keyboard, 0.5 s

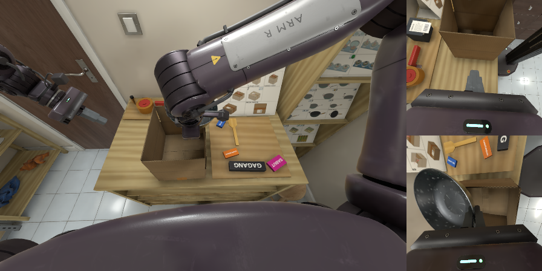R -35 390 291, -1 93 37, 4 37 -93, 4. L -372 386 324, 58 82 2, 3 0 -100, 0. Base. Head -6 56. Camera 1491, 0 83 56, 100 0 0

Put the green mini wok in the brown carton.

R> a68 s16 x4 L> a1
